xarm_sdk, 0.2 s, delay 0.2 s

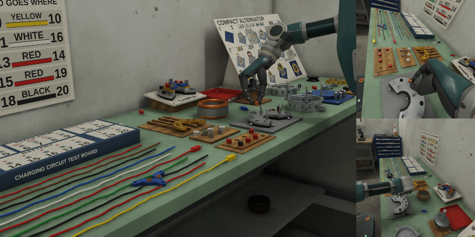R 512 -273 69, -27 22 -94, 64 77 0, 0, tips 15 36 124, 16 59 125, 7 44 65, -10 41 57, -21 41 52. Base. Camera -178 815 368, 66 -71 -27, -74 -67 -4
arm.set_servo_cartesian([511.8, -273.4, 69.2, -179.7, -20.2, 140.0])
arm.set_gripper_position(4)
arm.move_thumb(14.9, 35.9, 124.4)
arm.move_index(16.5, 59.0, 125.3)
arm.move_middle(6.7, 43.6, 65.1)
arm.move_ring(-10.0, 40.8, 57.3)
arm.move_little(-21.4, 40.6, 52.2)
base.move(0.0, 0.0, 0.0)

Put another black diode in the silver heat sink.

arm.set_servo_cartesian([518.4, -264.5, 90.3, -173.1, -4.2, 129.3])
arm.set_gripper_position(2)
arm.move_thumb(16.9, 43.9, 121.4)
arm.move_index(17.5, 50.9, 122.8)
arm.move_middle(6.7, 44.6, 63.1)
arm.move_ring(-10.4, 41.1, 56.6)
arm.move_little(-21.4, 41.6, 51.2)
base.move(0.1, 0.1, 0.0)
